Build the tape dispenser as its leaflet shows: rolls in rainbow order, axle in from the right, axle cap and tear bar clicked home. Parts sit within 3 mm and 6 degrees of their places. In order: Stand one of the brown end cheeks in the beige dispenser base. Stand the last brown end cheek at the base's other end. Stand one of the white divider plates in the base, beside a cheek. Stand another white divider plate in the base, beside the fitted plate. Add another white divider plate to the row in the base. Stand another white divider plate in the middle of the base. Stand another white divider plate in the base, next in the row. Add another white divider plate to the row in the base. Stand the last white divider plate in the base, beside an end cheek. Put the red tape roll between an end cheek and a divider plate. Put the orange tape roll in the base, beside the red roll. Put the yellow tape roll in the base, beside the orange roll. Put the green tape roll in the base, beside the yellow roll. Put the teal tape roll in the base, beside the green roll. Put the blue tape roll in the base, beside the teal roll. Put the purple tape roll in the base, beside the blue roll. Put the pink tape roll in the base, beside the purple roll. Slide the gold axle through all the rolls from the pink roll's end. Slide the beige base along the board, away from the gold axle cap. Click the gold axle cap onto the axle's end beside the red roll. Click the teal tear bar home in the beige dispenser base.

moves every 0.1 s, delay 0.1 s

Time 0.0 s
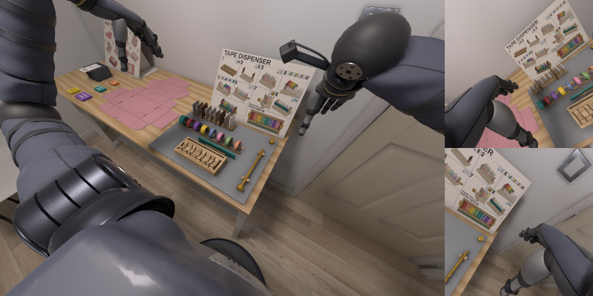C551 R557565330500600500557500582096t515488623i521606624m504606625r487607622l472604602e604539261 L442541366500600500442500418096t515512623i521394624m504394625r487393622l472396602e389555318 E535551

hold
E510497
E534490
E567480
E598470
E620463
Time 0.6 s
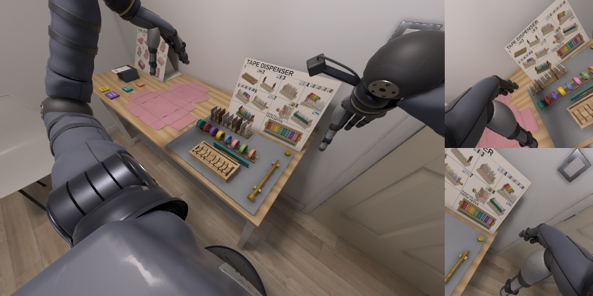C547 R579566312500600500575500566096t515488623i521606624m504606625r487607622l472604602e608540234 L476542374500600500425500434096t515512623i521394624m504394625r487393622l472396602e412556340 E548547

E628461
E620463
E597471
E562481
hold
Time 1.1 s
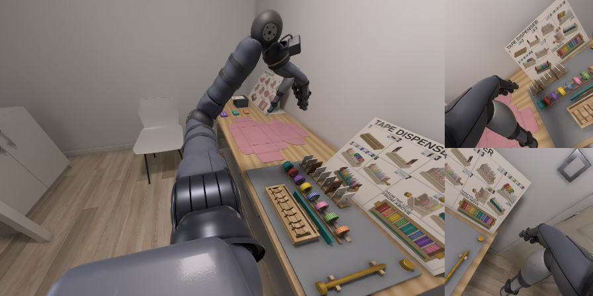C536 R610570251500600500599500513096t515488623i521606624m504606625r487607622l472604602e591544170 L560546360500600500401500488096t515512623i521394624m504394625r487393622l472396602e488560367 E582536

hold
hold
hold
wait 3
B500500502
B500500507
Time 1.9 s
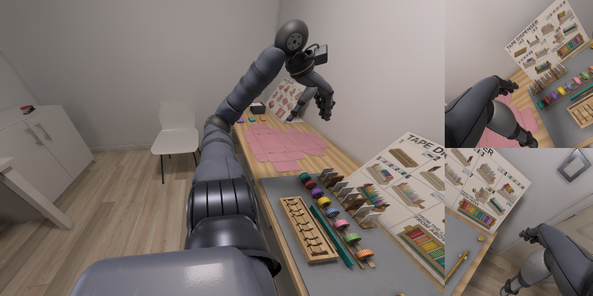C536 R611570246500600500600500509096t515488623i521606624m504606625r487607622l472604602e589544166 L565546357500600500400500492096t515512623i521394624m504394625r487393622l472396602e494560367 E585535

B500500514
B500500521
L499500501 B500500527
B500500533
B500500538
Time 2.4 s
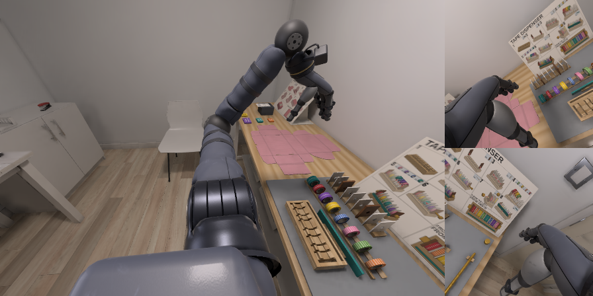C536 R611570246500600500600500509096t515488623i521606624m504606625r487607622l472604602e590544167 L565546357500600500400500492096t515512623i521394624m504394625r487393622l472396602e492560367 E585535

R499500501 L499500500 B500500543
B500500548
B500500554
B500500558
L499499500 B500500562
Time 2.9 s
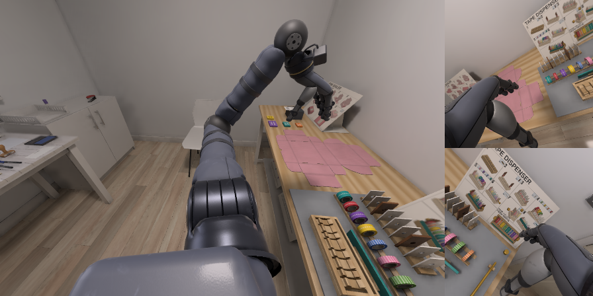C536 R611570246500600500600500509096t515488623i521606624m504606625r487607622l472604602e589544166 L565546357500600500400500492096t515512623i521394624m504394625r487393622l472396602e494560367 E585535

B500500566
B500500570
L499500500 B500500573
B500500576
B500500578
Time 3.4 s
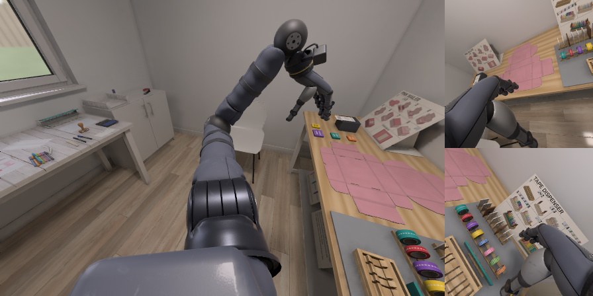C536 R611570246500600500600500509096t515488623i521606624m504606625r487607622l472604602e591544169 L565546358500600500400500492096t515512623i521394624m504394625r487393622l472396602e490560367 E585535

R500499500 B500500580
B500500582
B500500583
R499500500 B500500583
B500500583
